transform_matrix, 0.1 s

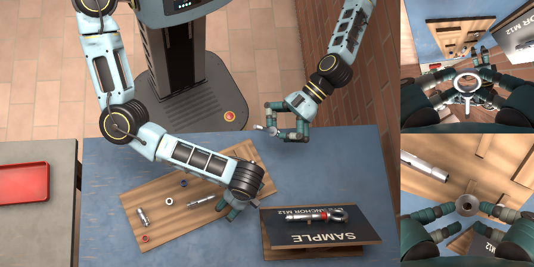R 542 -102 35, 0 0 -100, -35 94 0, 32, tips 19 -24 109, 19 24 109, -19 16 106, -19 -17 106. L 451 39 133, 26 -86 -44, 96 17 24, 32, tips 19 24 109, 19 -24 110, -19 -21 110, -19 21 109. Base. Camera 708 -297 1228, -30 15 -94, 44 90 0
right matrix: -0.936 -0.352 0.004 0.542 -0.352 0.936 0.001 -0.102 -0.004 0.000 -1.000 0.035; gripper: 0.032; thumb: 0.019 -0.024 0.109; index: 0.019 0.024 0.109; middle: -0.019 0.016 0.106; ring: -0.019 -0.017 0.106
left matrix: 0.126 0.956 0.264 0.451 0.482 0.174 -0.859 0.039 -0.867 0.236 -0.439 0.133; gripper: 0.032; thumb: 0.019 0.024 0.109; index: 0.019 -0.024 0.110; middle: -0.019 -0.021 0.110; ring: -0.019 0.021 0.109
base: 0.000 0.000 0.000

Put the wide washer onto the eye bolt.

right matrix: -0.936 -0.352 0.001 0.542 -0.352 0.936 0.000 -0.102 -0.001 0.000 -1.000 0.037; gripper: 0.017; thumb: 0.019 -0.019 0.107; index: 0.019 0.018 0.106; middle: -0.019 0.016 0.105; ring: -0.019 -0.018 0.106
left matrix: 0.126 0.956 0.264 0.451 0.483 0.174 -0.858 0.039 -0.867 0.236 -0.440 0.134; gripper: 0.017; thumb: 0.019 0.013 0.103; index: 0.019 -0.006 0.098; middle: -0.019 -0.008 0.102; ring: -0.019 0.007 0.099
